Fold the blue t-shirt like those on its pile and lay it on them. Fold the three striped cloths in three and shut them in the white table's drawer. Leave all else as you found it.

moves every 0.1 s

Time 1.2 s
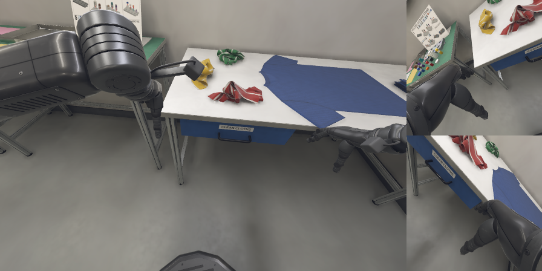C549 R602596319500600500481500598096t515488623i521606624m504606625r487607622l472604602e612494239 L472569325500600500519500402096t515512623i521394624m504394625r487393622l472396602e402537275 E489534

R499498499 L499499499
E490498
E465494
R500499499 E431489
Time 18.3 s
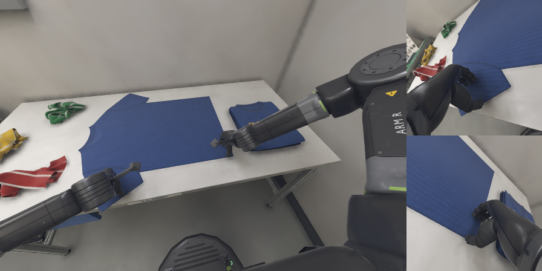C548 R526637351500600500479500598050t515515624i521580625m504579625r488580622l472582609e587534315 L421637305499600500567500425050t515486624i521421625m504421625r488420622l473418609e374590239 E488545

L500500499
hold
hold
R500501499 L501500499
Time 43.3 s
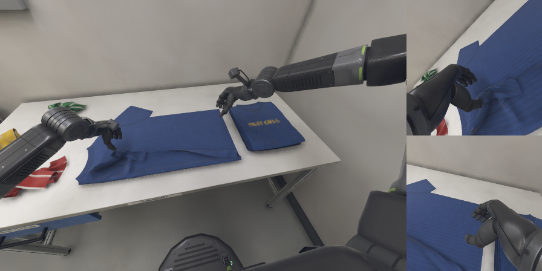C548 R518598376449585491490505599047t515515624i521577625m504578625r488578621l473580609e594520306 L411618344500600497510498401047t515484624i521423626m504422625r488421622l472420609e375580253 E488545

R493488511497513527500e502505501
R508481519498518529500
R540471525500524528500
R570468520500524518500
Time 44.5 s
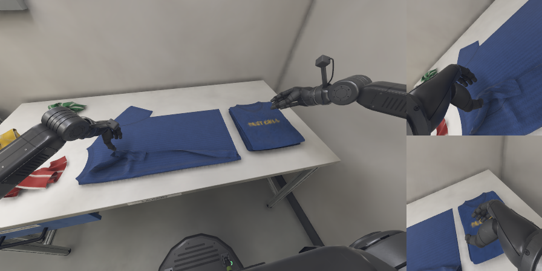C548 R573590371429569515539521590047t515515624i521577625m504578625r488578621l473580609e629537270 L411618345500600498510498401047t515484624i521423626m504422625r488421622l472420609e375580253 E488545

R513527470489498493500e512551482
R503527473490496493500e506554489
R493526476490495494500e500555496
R485522480491493494500e493554505
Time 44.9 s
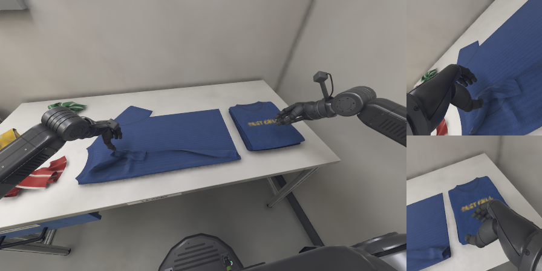C548 R576601359434575502538531587047t515515624i521577625m504578625r488578621l473580609e632560265 L411618345500600497510497401047t515484624i521423626m504422625r488421622l472420609e374580253 E488545

R476518484492492493500e487553513
R470513488494491493500e481549520
R464508492496490493500e476544526
R461502496497489492500e473536531
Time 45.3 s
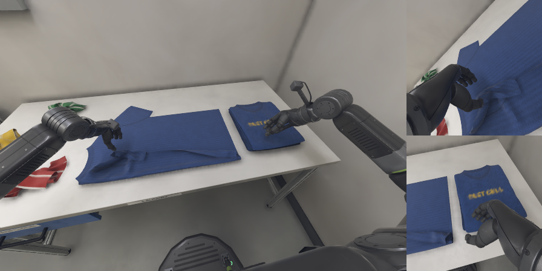C548 R564608353442580487530536589047t515515624i521577625m504578625r488578621l473580609e625581272 L411618345500600498510498401047t515484624i521423626m504422625r488421622l472420609e374580253 E488545

R458498499499489492500e471527535
R456494501501488492500e471519535
R456492501503488491500
R456489501505487491500
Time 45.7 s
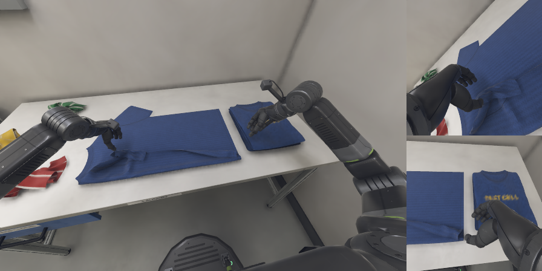C548 R546607353456587479518532593047t515515624i521577625m504578625r488578621l473580609e612590287 L411618344500600497510497401047t515484624i521423626m504422625r488421622l472420609e375580253 E488545

R458489501506487492500e475498530
R460488501507487492500e477493528
R464488500508488491500e479490526
R466488499508489491500e479489525
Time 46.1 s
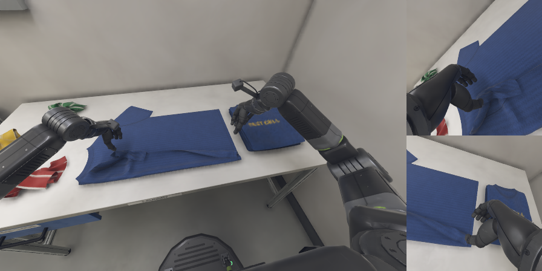C548 R532603354469593480505523597047t515515624i521577625m504578625r488578621l473580609e602588299 L411618345500600497510497401047t515484624i521423626m504422625r488421622l472420609e375581253 E488545

R469488499508489491500e480487523
R472488499508490492500e482486520
R476488498507491492500e484486517
R480489498507492493500e485487515
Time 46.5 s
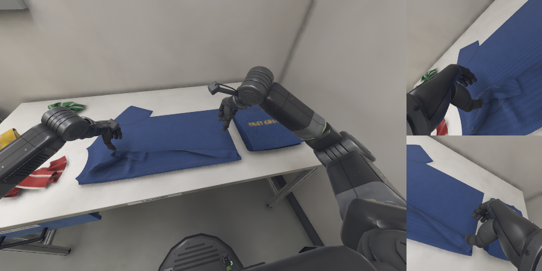C548 R520598354485598488492511599047t515515624i521577625m504578625r488578621l473580609e594582308 L411618344500600497510497401047t515484624i521423626m504422625r488421622l472420609e375580253 E488545

R483490498507493494500e487488512
R486491498506494494500e489488510
R488492498505496495500e490489509
R491494499504497496500e492491507
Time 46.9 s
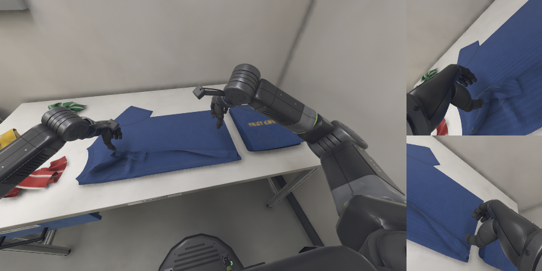C548 R512595354497600497483503598047t515515624i521577625m504578625r488578621l473580609e589577313 L411618344500600498510498401047t515484624i521423626m504422625r488421622l472420609e375580253 E488545

R493495499503497497500e494494505
R496495499502498498500e496495503
R499497498501499499500
hold
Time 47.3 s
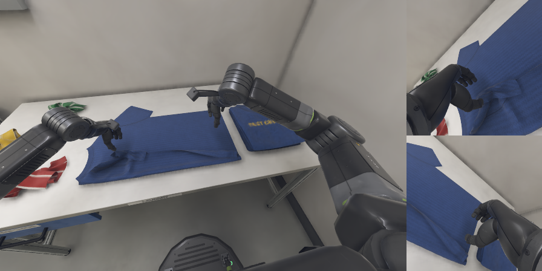C548 R510593354500600500480500598047t515515624i521577625m504578625r488578621l473580609e587575315 L411618344500600497510498401047t515484624i521423626m504422625r488421622l472420609e375580253 E488545

hold
R498506498 L500500498
R494514497 L500501498500499500500
R489523495 L499503497501498500500
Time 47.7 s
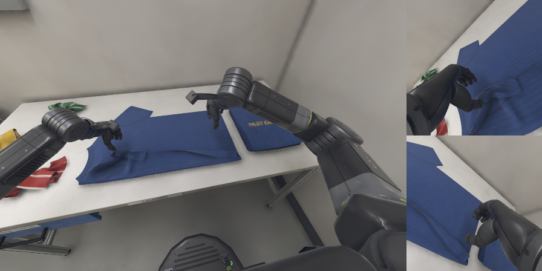C548 R509596354500600500480500598047t515515624i521577625m504578625r488578621l473580609e587576314 L411619344500600497511497401047t515484624i521423626m504422625r488421622l472420609e375581253 E488545

R486528494 L499503497501497500500
R485532493 L498504496501497500500
R485531494 L498503497501497500500
R485531494 L499504497500497500500
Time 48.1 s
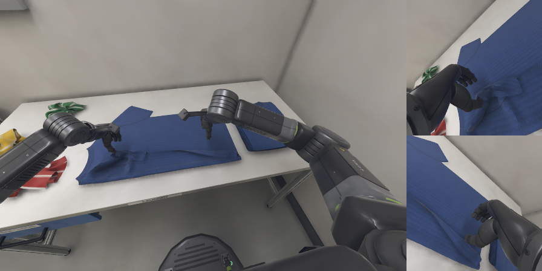C548 R503609351500600500479500598047t515515624i521577625m504578625r488578621l473580609e583583313 L410621343500600499515499401047t515484624i521423626m504422625r488421622l472420609e375582251 E488545

R485532494 L499504497500497500500
R485532493e490514498 L499504496501497500500
R486530494 L499504496
R489528495 L500505497501498500500
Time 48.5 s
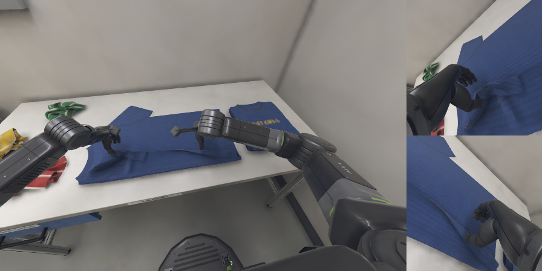C548 R497621349500600500480500598047t515515624i521577625m504578625r488578621l473580609e578590312 L410622342500600500519499402047t515484624i521423626m504422625r488421622l472420609e374582250 E488545

R492527496 L499507498
R496524497 L500511498
R499520498 L501514499
R501515499 L501512500
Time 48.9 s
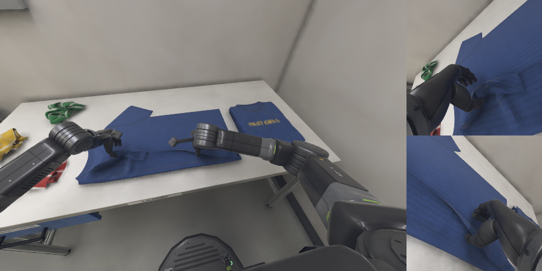C548 R494633348500600500479500598047t515515624i521577625m504578625r488578621l473580609e577595310 L409627341500600500520500402047t515484624i521423626m504422625r488421622l472420609e375584249 E488545

R501511499 L501508499
R501505500 L501503499
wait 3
R501499499
hold
L502498499
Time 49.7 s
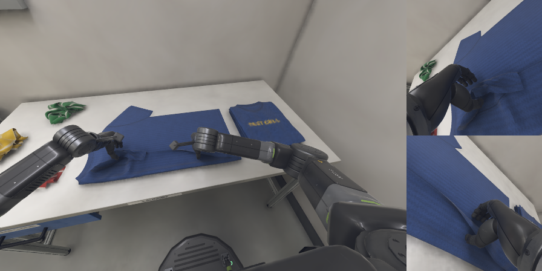C548 R494637348500600500480500598047t515515624i521577625m504578625r488578621l473580609e577596309 L409630342500600500520500402047t515484624i521423626m504422625r488421622l472420609e375585248 E488545

hold
hold
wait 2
R504499501
R506499503
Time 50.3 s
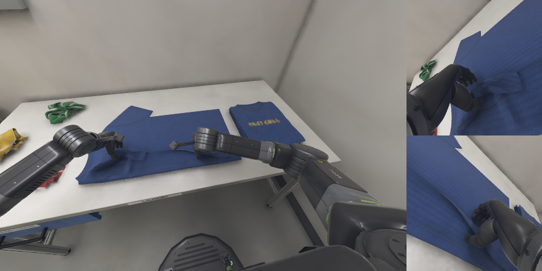C548 R494637348500600500480500598047t515515624i521577625m504578625r488578621l473580609e577596309 L409630342500600500520500402047t515484624i521423626m504422625r488421622l472420609e375585248 E488545

R509499506
R511499508
R513499509
R513499509e510493500
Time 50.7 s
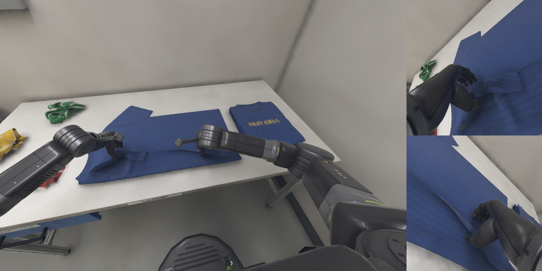C548 R498637352500600500480500598047t515515624i521577625m504578625r488578621l473580609e581595308 L409630342500600500520500402047t515484624i521423626m504422625r488421622l472420609e375585248 E488545

R512499508
R512498508
R512499508
R513499509
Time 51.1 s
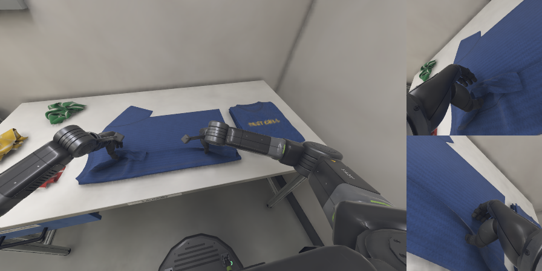C548 R503637355500600500480500598047t515515624i521577625m504578625r488578621l473580609e584593308 L409630342500600500520500402047t515484624i521423626m504422625r488421622l472420609e375585248 E488545

R513499509
R512499508
R512499508
R513499509
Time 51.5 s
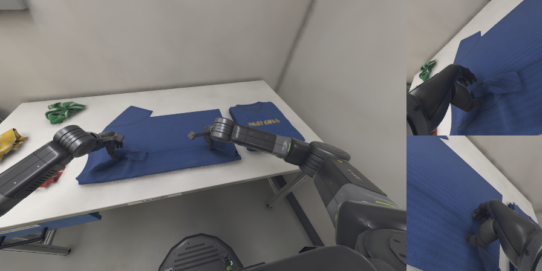C548 R508637359500600500480500598047t515515624i521577625m504578625r488578621l473580609e588592307 L409630342500600500520500402047t515484624i521423626m504422625r488421622l472420609e375585248 E488545

R512499508
R512499508
R513499508
R513498508
